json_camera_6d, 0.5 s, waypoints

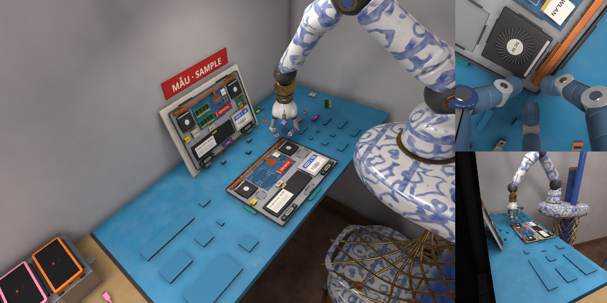R 213 -68 1117, 12 74 67, -76 -36 54, 21, tips 0 -18 146, 16 9 147, -16 9 147. Base. Camera 775, -12 -73 -67
{"arm": {"position": [0.213, -0.068, 1.117], "rotation": [-0.635, 0.571, -0.520, -0.763, -0.362, 0.535], "gripper": 0.021, "thumb": [0.000, -0.018, 0.146], "index": [0.016, 0.009, 0.147], "middle": [-0.016, 0.009, 0.147]}, "base": [0.000, 0.000, 0.000]}

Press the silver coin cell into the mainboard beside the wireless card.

{"arm": {"position": [0.306, -0.184, 1.232], "rotation": [-0.564, 0.607, -0.560, -0.817, -0.313, 0.484], "gripper": 0.021, "thumb": [0.000, -0.018, 0.146], "index": [0.016, 0.009, 0.147], "middle": [-0.016, 0.009, 0.147]}, "base": [0.000, 0.000, 0.000]}
